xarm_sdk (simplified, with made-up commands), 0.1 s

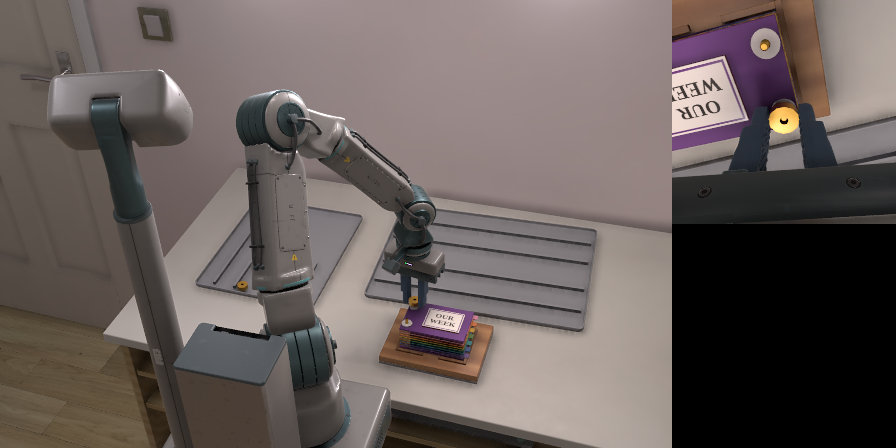R 407 -115 97, 0 0 -100, 19 98 0, 22. Base. Camera -898 -452 1285, 75 29 -59, 31 -95 -6
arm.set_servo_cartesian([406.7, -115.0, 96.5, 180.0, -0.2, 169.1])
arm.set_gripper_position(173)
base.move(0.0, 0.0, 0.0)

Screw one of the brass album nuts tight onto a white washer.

arm.set_servo_cartesian([407.4, -112.7, 94.4, 179.6, -0.6, 137.6])
arm.set_gripper_position(74)
